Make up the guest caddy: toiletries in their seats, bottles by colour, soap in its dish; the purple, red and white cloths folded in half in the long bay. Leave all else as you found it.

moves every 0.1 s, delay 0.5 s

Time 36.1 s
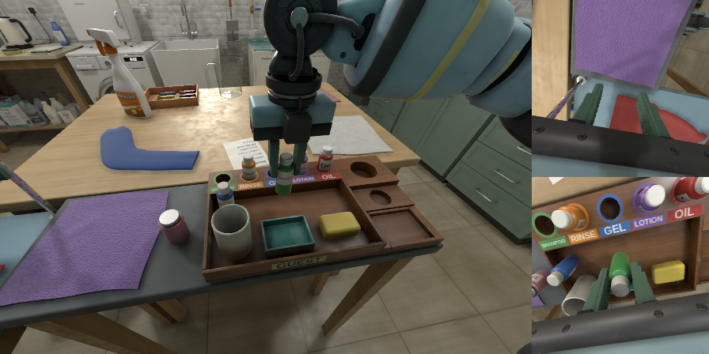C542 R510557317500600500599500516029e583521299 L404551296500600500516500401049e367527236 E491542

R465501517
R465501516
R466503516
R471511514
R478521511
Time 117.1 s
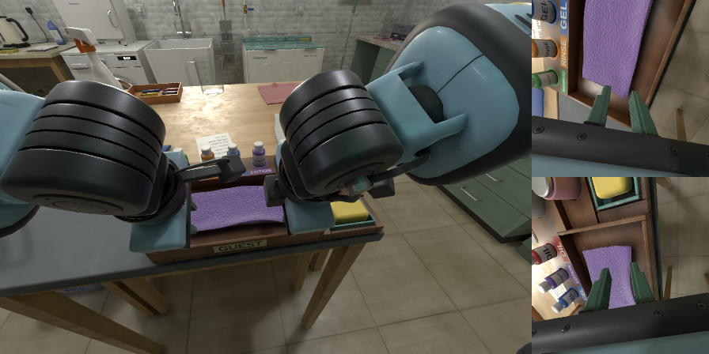C542 R510570305494591541514542410028e589512294 L469569299494591541513542410027e396518267 E491542

R500480502487500498500 L499480502487500497500
R500482502488500498500 L498482502488500498500
R500487502491500498500 L499486502492500499500
R501491501495500499500 L500491501495500500500
L500496500497500500500
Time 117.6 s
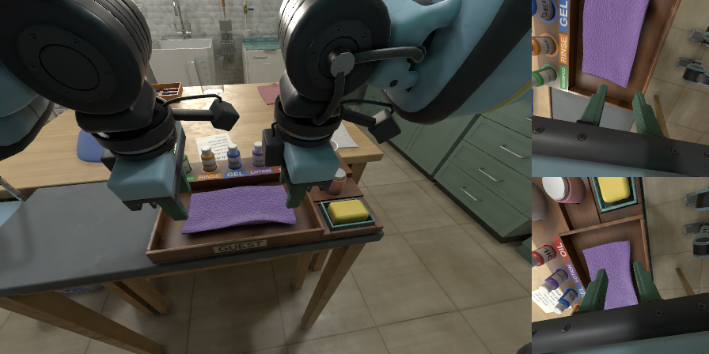C542 R511560306497599517515517403043e589510293 L468559300497598517515517403042e397516267 E491542

R500498500499500500500
R500500500
hold
L500500500
hold
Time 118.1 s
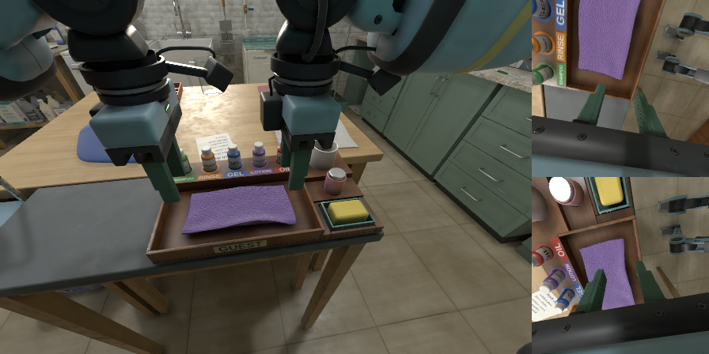C542 R511552307500600500515500401043e586509294 L468552300500600500515500401042e400515268 E491542

hold
B500499501
B500497502
B500495503
B500493504
B500491505
B499489507
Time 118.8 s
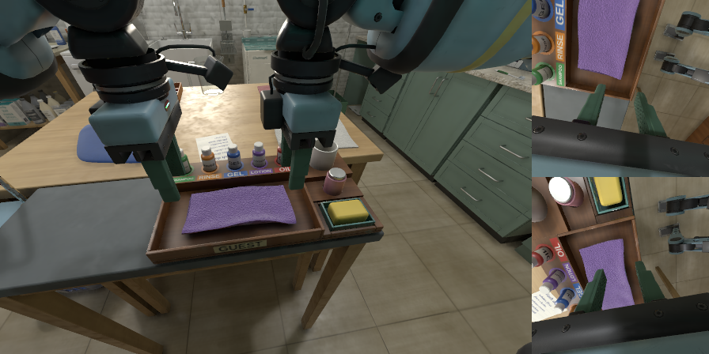C542 R511552307500600500515500401043e586510294 L468552300500600500515500401042e400515268 E491542

B499487508
B500486508
B500484509
B500482510
B499481512
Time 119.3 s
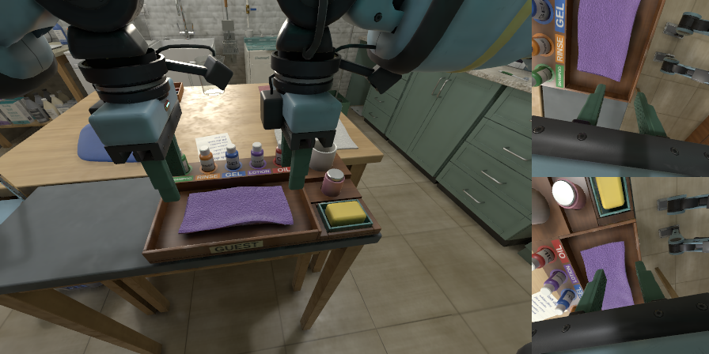C542 R511552307500600500515500401043e585510293 L468552300500600500515500401042e400515268 E491542

B499480512
B499478513
B500476514
B500475515
B500474516
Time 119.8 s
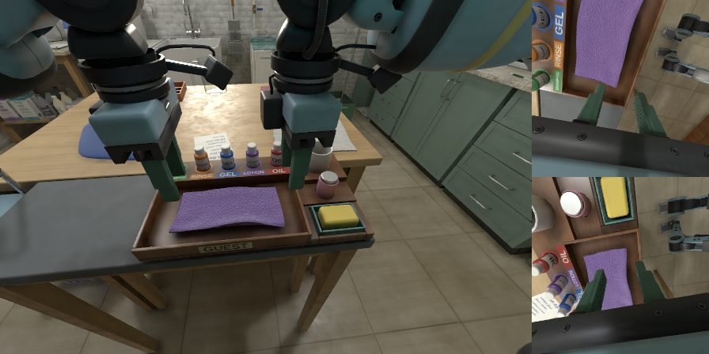C542 R511552307500600500515500401043e585510293 L468552300500600500515500401042e399515269 E491542

B499472517
B499470517
B499469518
B500468519
B500467520
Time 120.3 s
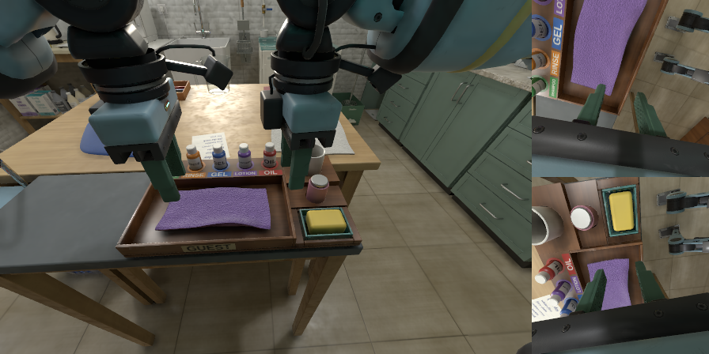C542 R511552307500600500515500401043e585510293 L468552300500600500515500401042e399515269 E491542

B499467520
B499466520
B499465521
B500463522
B500462522
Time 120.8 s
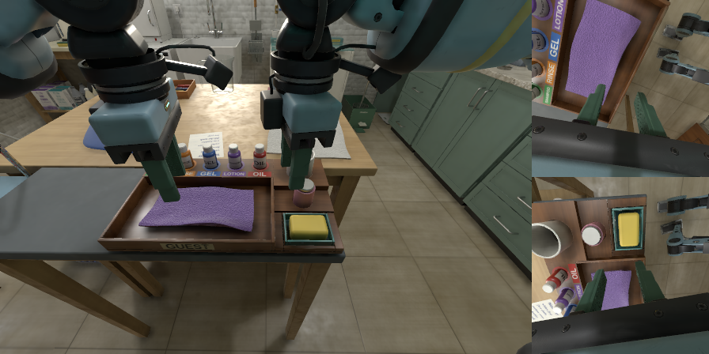C542 R511552307500600500515500401043e585510293 L468552300500600500515500401042e399515269 E491542

B500462522
B499461523
B499461524
B499460524
B500460523
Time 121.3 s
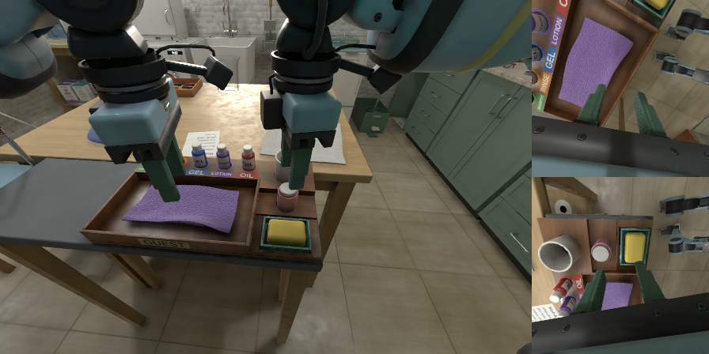C542 R511552307500600500515500401043e585510293 L468552300500600500515500401042e399515269 E491542

B500460523
B499459524
B499459525
B500459525
B500459524
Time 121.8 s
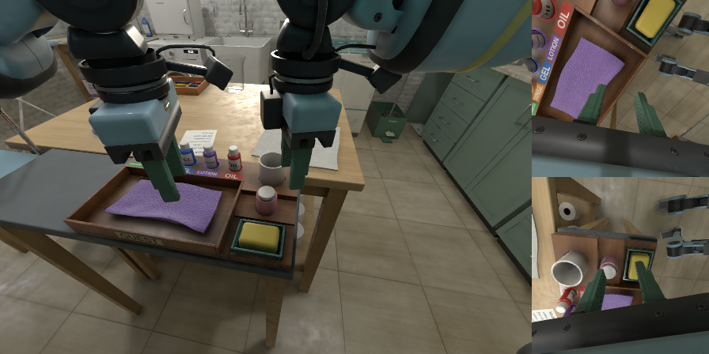C542 R511552307500600500515500401043e584510293 L468552300500600500515500401042e398515269 E491542

B499459524
B499459524
B499460524
B500460524
B500460524
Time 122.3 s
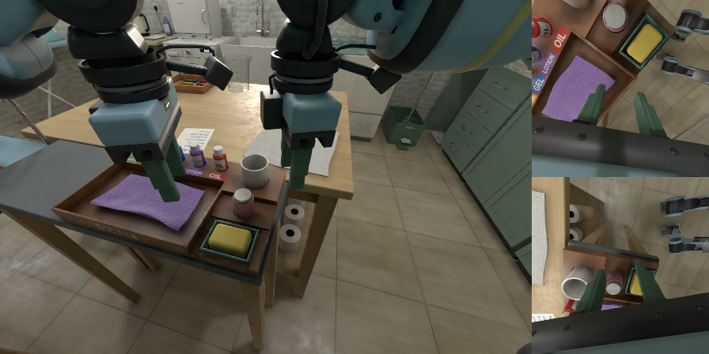C542 R511552307500600500515500401043e584510293 L468552300500600500515500401042e398515269 E491542

B500461523
B499462523
B499462522
B499463522
B500464521
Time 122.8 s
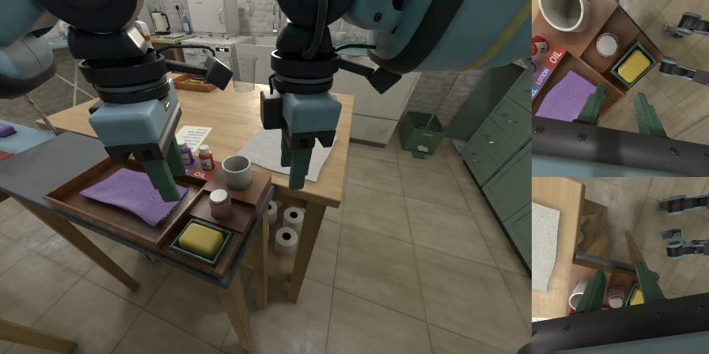C542 R511552307500600500515500401043e584510293 L468552300500600500515500401042e399515269 E491542

B500464521
B499465521
B499466520
B499467519
B500469519
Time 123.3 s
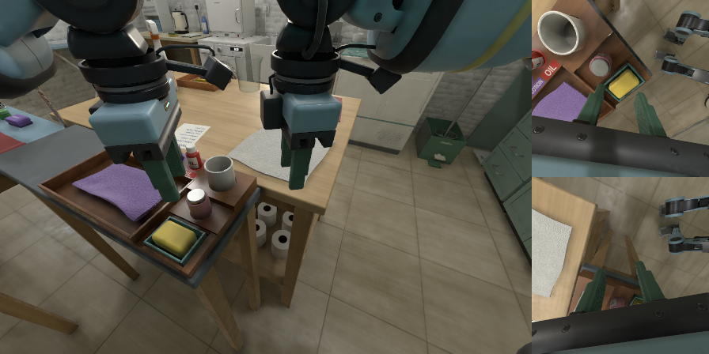C542 R511552307500600500515500401043e584510293 L468552300500600500515500401042e398515269 E491542

B500470518
B500471517
B499472517
B499474516
B499475515
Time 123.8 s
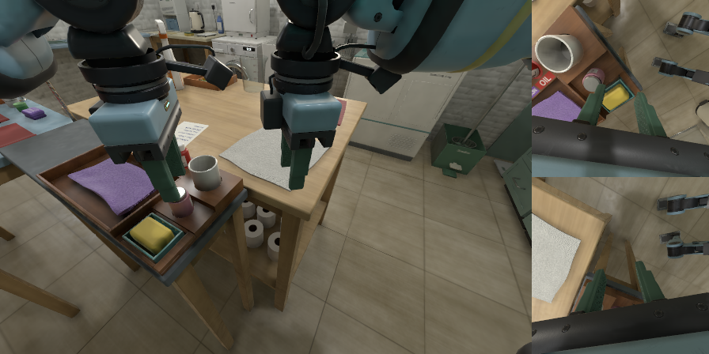C542 R511552307500600500515500401043e585510293 L468552300500600500515500401042e399515269 E491542

B500476514
B500478513
B499480512
B499481511
B500483510
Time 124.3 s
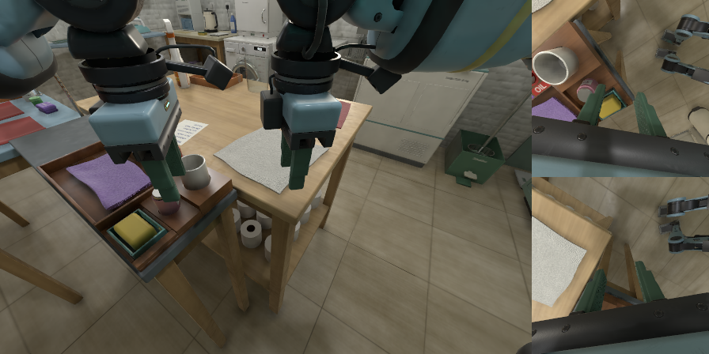C542 R511552307500600500515500401043e585510293 L468552300500600500515500401042e399515269 E491542

B500484509
B500486508
B499488507
B499490506
B500491505
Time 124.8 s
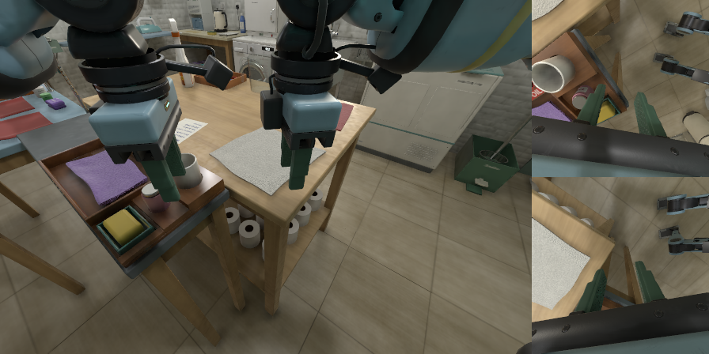C542 R511552307500600500515500401043e585510293 L468552300500600500515500401042e399515269 E491542

B500493504
B500495503
B500497502
hold
B500499501
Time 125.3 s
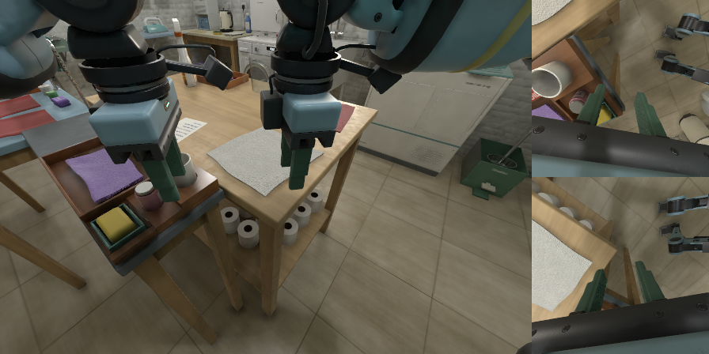C542 R511552307500600500515500401043e585510294 L468552300500600500515500401042e400515269 E491542

B500498501
B501496502
B502494503
B502493504
B502492504
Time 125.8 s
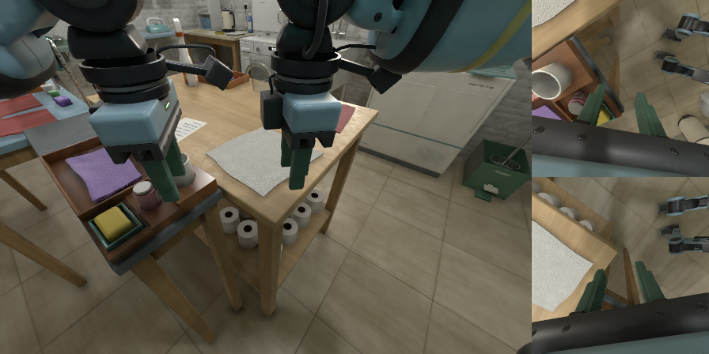C542 R511552307500600500515500401043e586510294 L468552300500600500515500401042e400515268 E491542

B503490505
B503488506
B504487507
B504485507
B505484508
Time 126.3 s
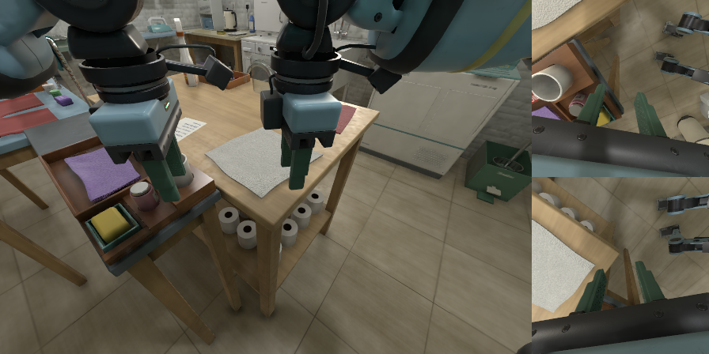C542 R511552307500600500515500401043e585510293 L468552300500600500515500401042e400515268 E491542

B505482509
B505481510
B506480511
B506478511
B507477512
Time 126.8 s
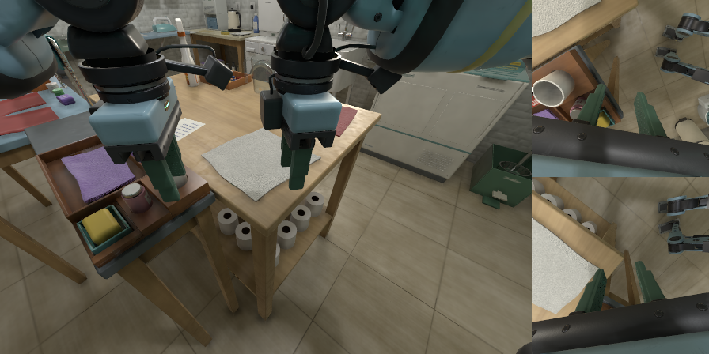C542 R511552307500600500515500401043e585510293 L468552300500600500515500401042e400515268 E491542

B507475513
B508474513
B508473514
B508472515
B508470515
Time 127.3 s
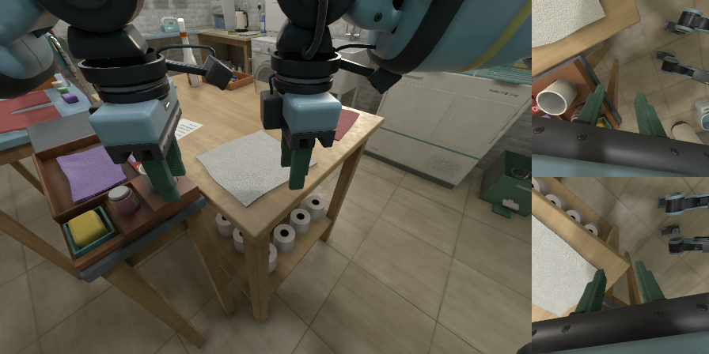C542 R511552307500600500515500401043e585510293 L468552300500600500515500401042e399515268 E491542

B509469515
B509469516
B510468517
B510466518
B510465518
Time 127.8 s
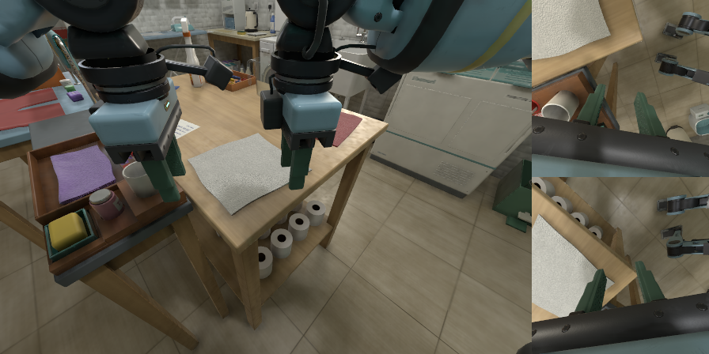C542 R511552307500600500515500401043e585510293 L468552300500600500515500401042e399515268 E491542

B510465518
B511464519
B511463519
B511463519
B511462520
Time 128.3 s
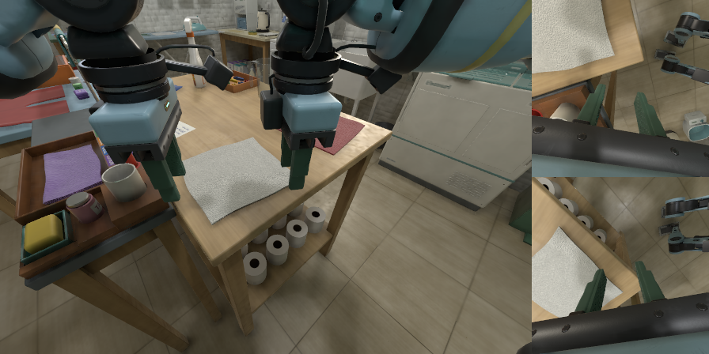C542 R511552307500600500515500401043e585510292 L468552300500600500515500401042e399515268 E491542

B511461520
B512460520
B512460520
B512461521
B512460521
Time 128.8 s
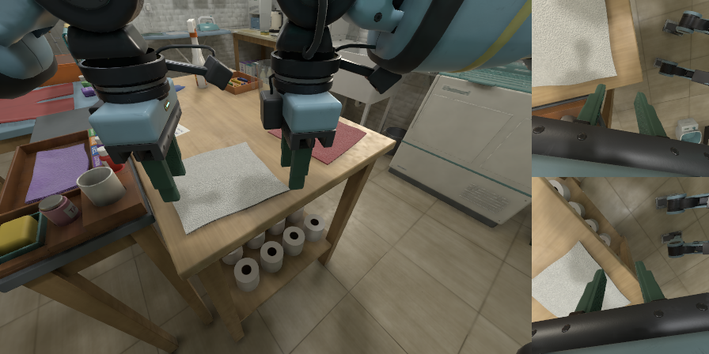C542 R511552307500600500515500401043e584510292 L468552300500600500515500401042e398515268 E491542

B512460521
B512459521
B512459521
B512459521
B512459521
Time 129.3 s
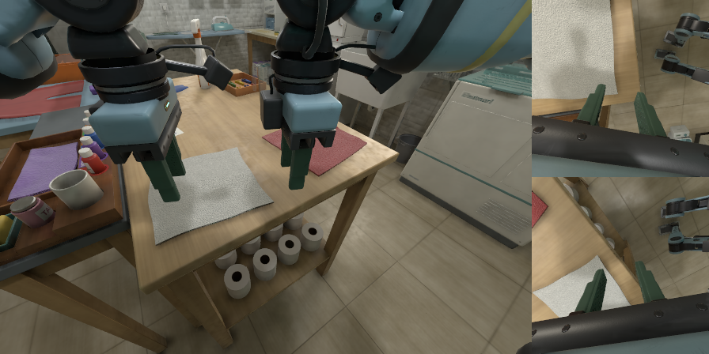C542 R511552307500600500515500401043e584510292 L468552300500600500515500401042e399515268 E491542

B512459521
B512460521
B512460521
B512460521
B512460520
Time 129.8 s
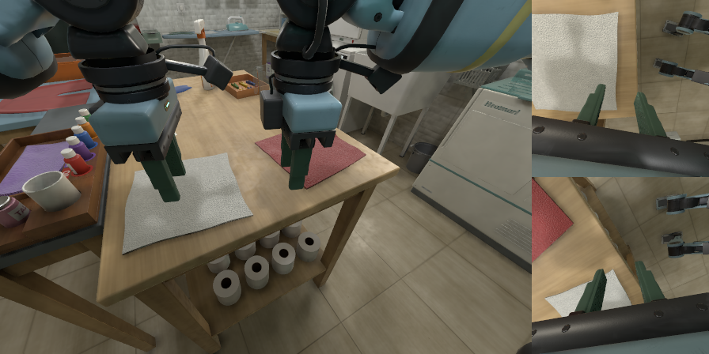C542 R511552307500600500515500401043e584510292 L468552300500600500515500401042e398515268 E491542

B512460520
B511461520
B511462520
B511462520
B511462519
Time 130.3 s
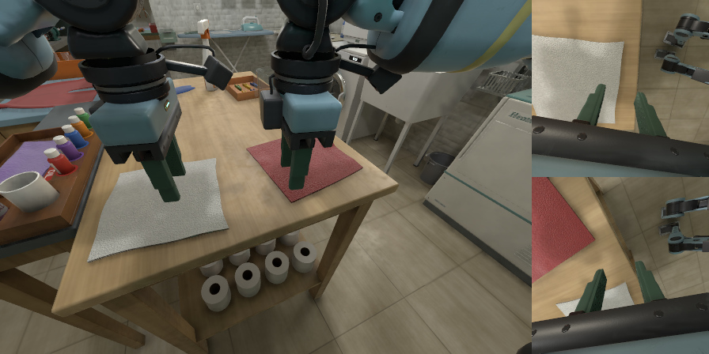C542 R511552307500600500515500401043e584510292 L468552300500600500515500401042e398515268 E491542

B511463519
B511464519
B510465518
B510466517
B510467517
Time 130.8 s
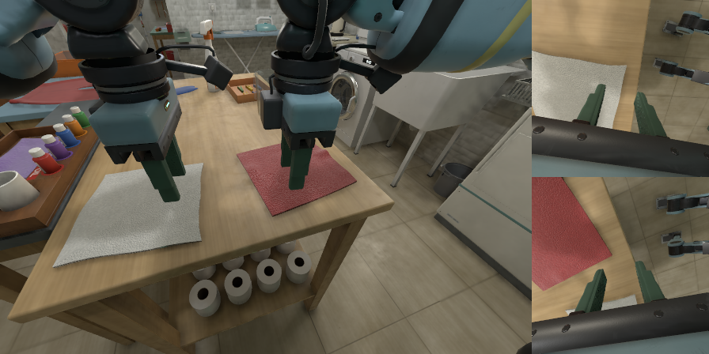C542 R511552307500600500515500401043e585510292 L468552300500600500515500401042e399515268 E491542

B510468517
B509469516
B509470516
B508471515
B508472514
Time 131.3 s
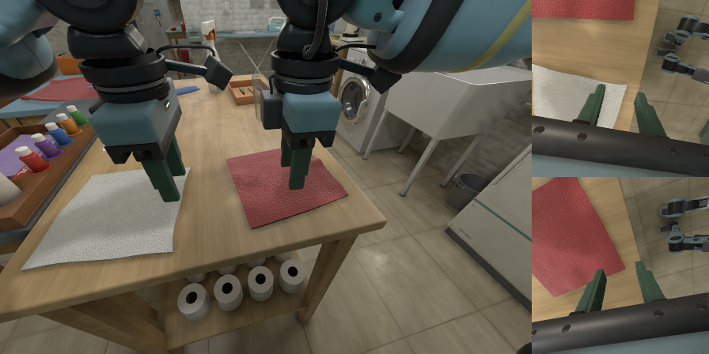C542 R511552307500600500515500401043e585510293 L468552300500600500515500401042e399515268 E491542

B508473514
B507474513
B507476512
B507477512
B506479511
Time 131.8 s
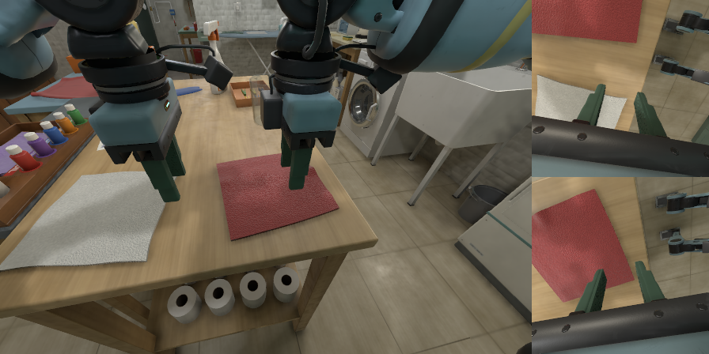C542 R511552307500600500515500401043e585510293 L468552300500600500515500401042e399515268 E491542

B505480510
B505481510
B505483509
B505484508
B504486507
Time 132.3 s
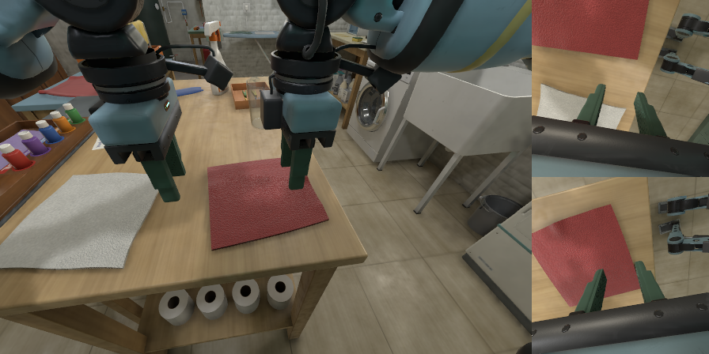C542 R511552307500600500515500401043e585510293 L468552300500600500515500401042e399515268 E491542

B503487507
B503489506
B503491505
B503492504
B502493503
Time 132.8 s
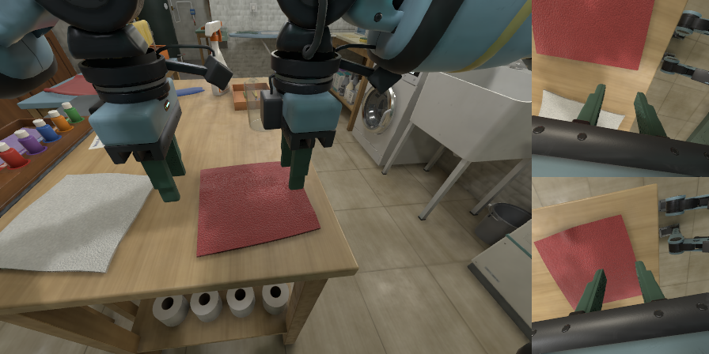C542 R511552307500600500515500401043e585510293 L468552300500600500515500401042e399515268 E491542

B501495502
hold
B500499501
hold
hold
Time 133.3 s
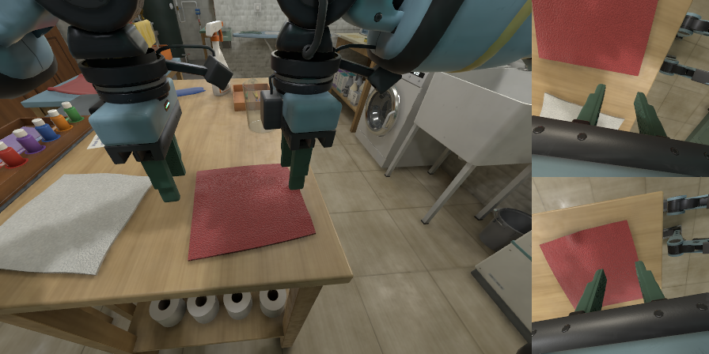C542 R511552307500600500515500401043e586510293 L468552300500600500515500401042e400515268 E491542

R501503503 L500503503
R500506507 L500506506
R500511512 L500511511
R501514516500499500500 L500515515500499500500
R502517519 L500517518
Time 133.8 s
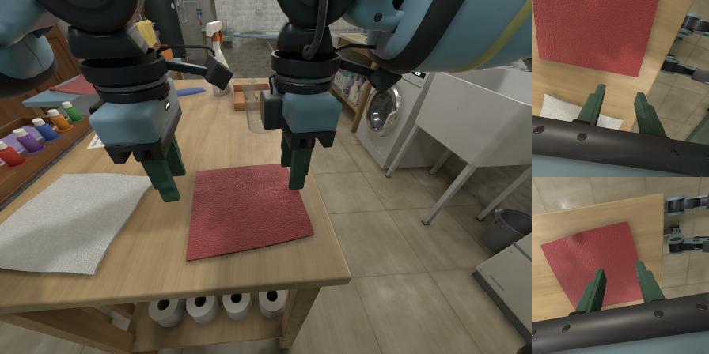C542 R511552307500600500515500401043e586510294 L468552300500600500515500401042e400515268 E491542

R502518521 L501518518500499500500
R501519521501499500500 L501519519
R501519521 L500519519501499500500
R501517519 L500517518
R501515517500499500500 L500515516500499500500
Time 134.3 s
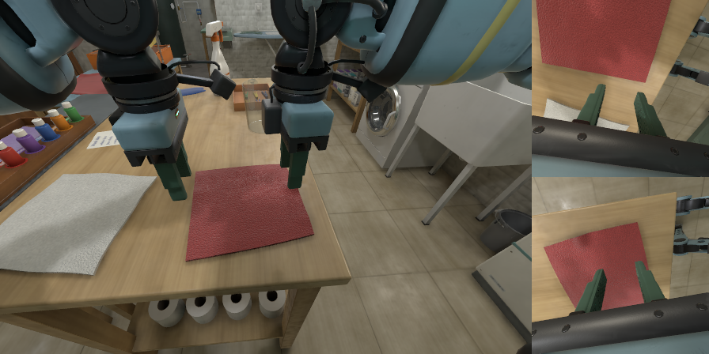C542 R512557313500600499516499401043e585512295 L468557306500600500516500401042e401517270 E491542

R501512513 L500512512e504504503
R501508509 L500508508e504500502
R500503505 L500503504
R500501501 L500501501
hold
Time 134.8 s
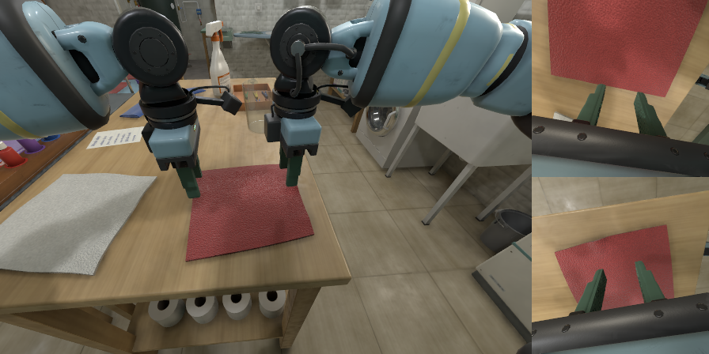C542 R512567323500600500517500401043e584519298 L468567316500600500517500402042e404523274 E491542

hold
R500503500e501497499 L500503500
R500506500 L500506500
R500510500 L500510500
R500514500 L500514499
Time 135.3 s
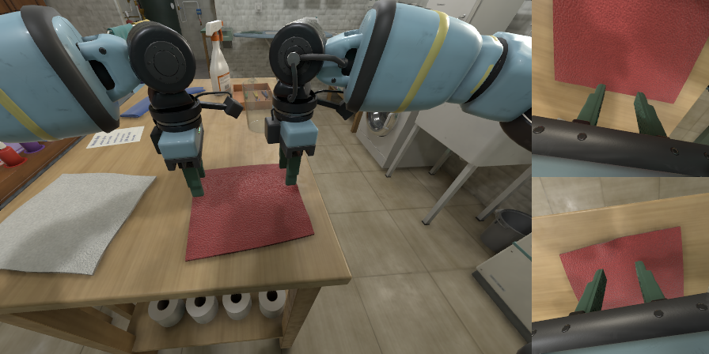C542 R513570327500600500518500402043e583521299 L468569319500600500518500402042e406524275 E491542

R500516501 L500517499
R500517501 L500518500501500500500
R500516500 L500517500
R500515500 L500515499
R500511500501500501500 L500512500
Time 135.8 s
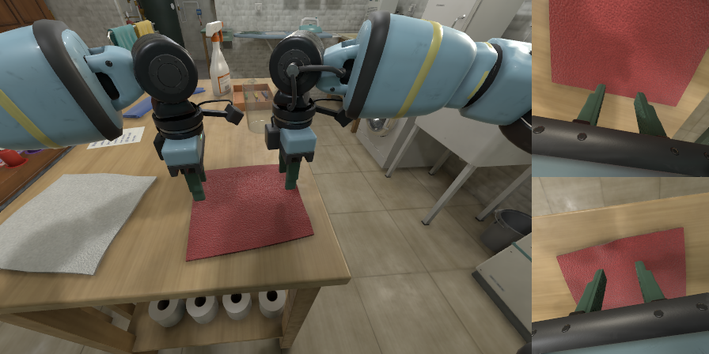C542 R513574327500600500518500402043e584522299 L468573319500600500518500402042e405525275 E491542

R500508500 L500508500
R500504500 L500503500
hold
hold
L500500500
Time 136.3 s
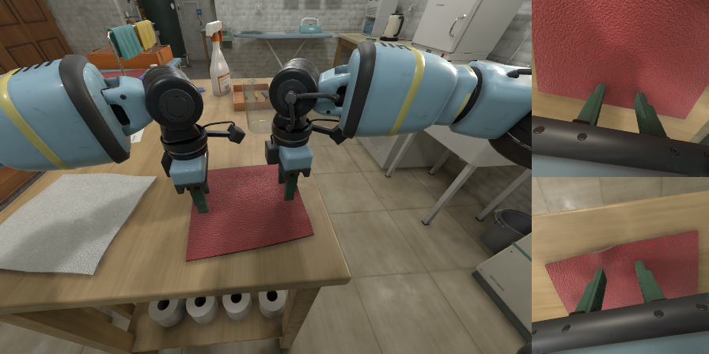C542 R513582327500600500518500402043e584526300 L468582318500600501518501402042e404530275 E491542

R500501500 L500502500
R500503500 L500503500
R500504500 L500504500
R500503500 L500504500
R500503500 L500504500
R500504500500500500496 L500504500500500500496
R500504500
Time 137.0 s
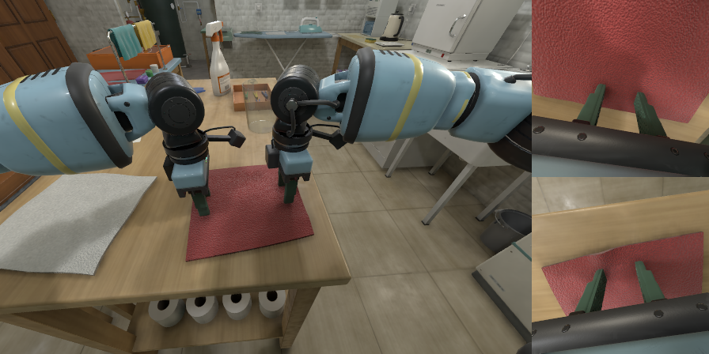C542 R513584327499600501518501402043e585527300 L468584319500600501518501402042e404532276 E491542

hold
hold
R500503500499500499495 L499504500499500500495
hold
R500504500500500500497 L499504500500500500497
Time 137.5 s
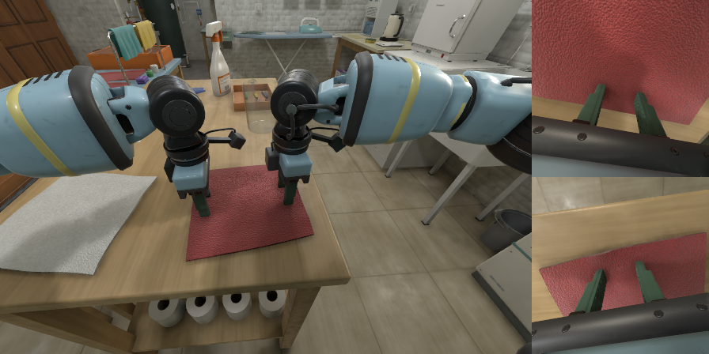C542 R513585327499600501518501402039e585528300 L468584319500600501518501402042e404532276 E491542

hold
R500503500500500500497 L500504500500500501497
hold
R500504501500500500497 L500503500499500500497
hold
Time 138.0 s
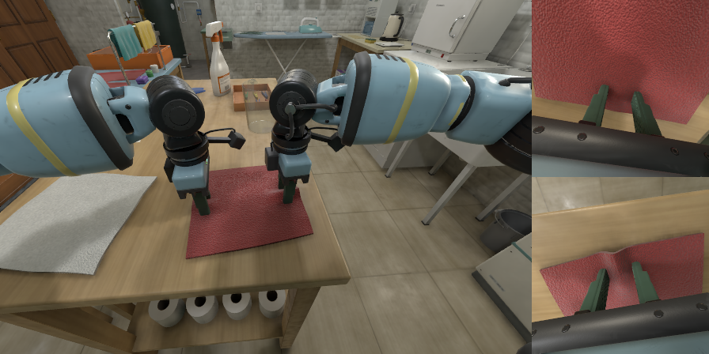C542 R513585327500600500518500402034e584528300 L468584319500600500518500402034e404532276 E491542

R500503500499500500497 L499504501500500500497
hold
R500503500500500500497 L500504500500500500497
hold
R500504501500500500497 L500504500499500500497
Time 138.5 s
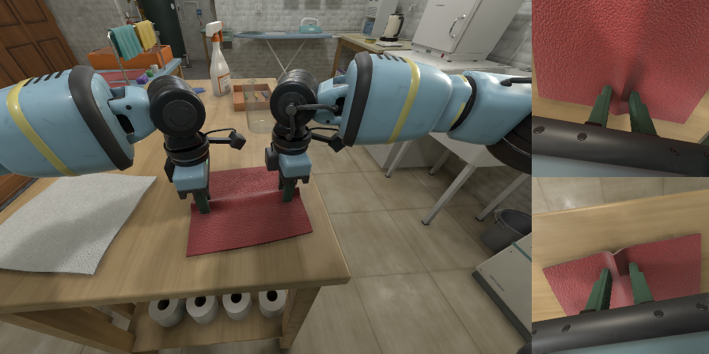C542 R512585327500600501518501402026e584528300 L468584319500600501518501402025e404532276 E491542

hold
R500503500499500500497 L499504501500500500497
hold
R500504500500499499497 L500504500500500500497
hold
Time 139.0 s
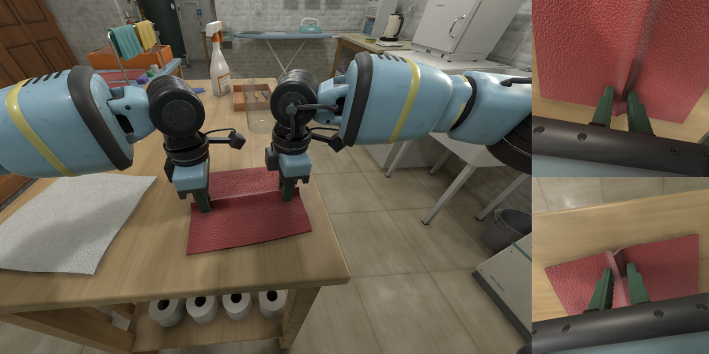C542 R512585327499600501518501402020e585528300 L468584319500600501518501402020e404532276 E491542

R500504501500500500497 L500504500499500500497
hold
R500503500499500500497 L499504501500500500497
hold
R500504500500500500500
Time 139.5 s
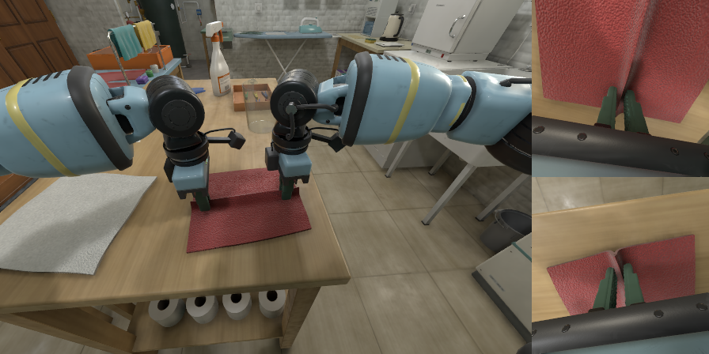C542 R512585327500600501518501402012e584528300 L468584319500600501518501402012e404532276 E491542

hold
hold
R500504500499500500490 L500504500499500501490
hold
hold
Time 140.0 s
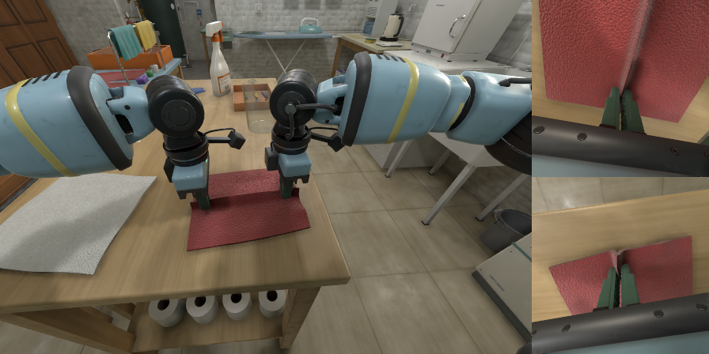C542 R512585327500600500518500402005e584528300 L468584319500600501518501402005e404532276 E491542

hold
R500503501
hold
hold
R500500500 L499501500
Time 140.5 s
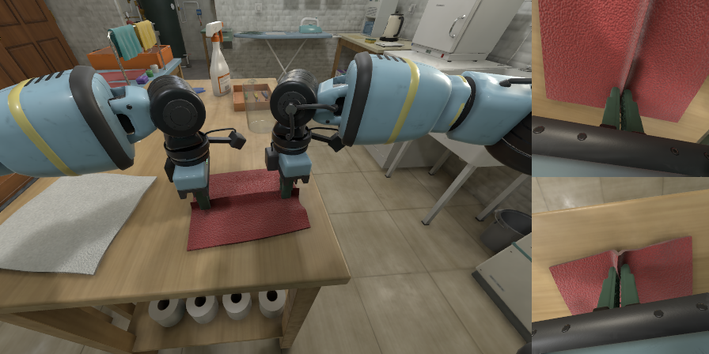C542 R512585327499600500518500402005e584528300 L468584319500600500518500402004e404532276 E491542

R500496500 L499497500
R500490500 L500490500
R500483500 L500483500
R500479500 L500479500
R500479500 L500478500
R500479500501500499500 L501478501
R500478500 L500478500
R500477500 L500478500
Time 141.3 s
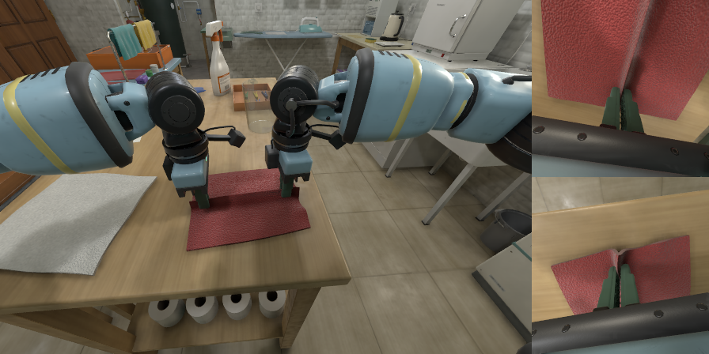C542 R512583327499600500518500402005e585527300 L468582318500600500518500402004e404531275 E491542

R500478500 L500478500e502487497
R500479500 L501478500e503486497
R500478500500501500500 L500478500e504487498
R500477500 L500478500500500499500
R500478499 L500478500
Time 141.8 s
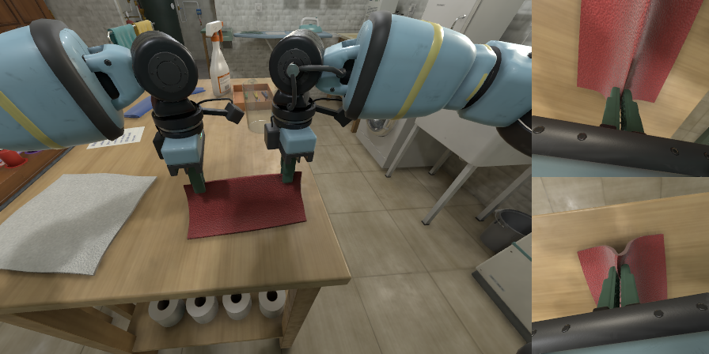C542 R512571327500600501518501402005e584522299 L468571318500600500518500402004e405526275 E491542

R499479497 L499479497
R498480495 L499480496500501500500
R498480492 L498480494
R498481490500501499500e497487495 L497481491
R497482489e497486494 L496481490
